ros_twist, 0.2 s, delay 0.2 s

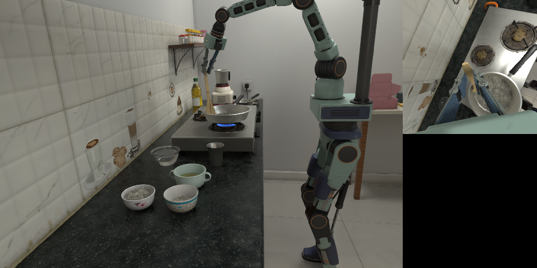R 635 19 390, 38 -23 -90, -75 -64 -15, 20. Base. Camera 333 1489 501, 22 -93 -29, -97 -21 -6

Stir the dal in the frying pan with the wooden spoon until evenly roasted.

twist: {linear: {x: -0.044, y: -0.077, z: 0.008}, angular: {x: -0.35, y: 0.25, z: 0.11}}
gripper: {position: 0.000}
cmd_vel: {linear: {x: 0.000, y: 0.000}, angular: {z: 0.00}}
